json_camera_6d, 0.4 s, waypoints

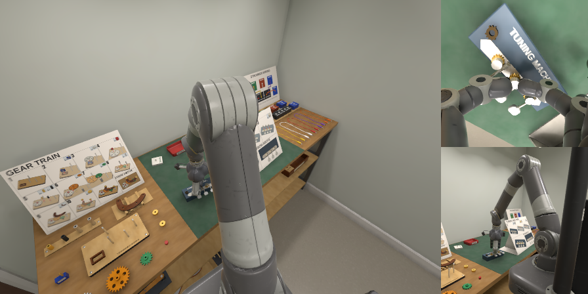R -100 197 874, 0 76 65, 16 -64 75, 6, tips 0 -15 157, 30 101 174, 0 14 159, -30 103 172. Base. Camera 767, 0 -76 -65
{"arm": {"position": [-0.100, 0.197, 0.874], "rotation": [-0.987, -0.106, 0.123, 0.162, -0.642, 0.749], "gripper": 0.006, "thumb": [0.000, -0.015, 0.157], "index": [0.030, 0.101, 0.174], "middle": [0.000, 0.014, 0.159], "ring": [-0.030, 0.103, 0.172]}, "base": [0.000, 0.000, 0.000]}

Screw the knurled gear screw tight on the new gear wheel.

{"arm": {"position": [-0.098, 0.200, 0.875], "rotation": [-0.899, -0.286, 0.333, 0.439, -0.582, 0.684], "gripper": 0.014, "thumb": [0.000, -0.019, 0.156], "index": [0.030, 0.107, 0.170], "middle": [0.000, 0.018, 0.159], "ring": [-0.030, 0.107, 0.170]}, "base": [0.000, 0.000, 0.000]}
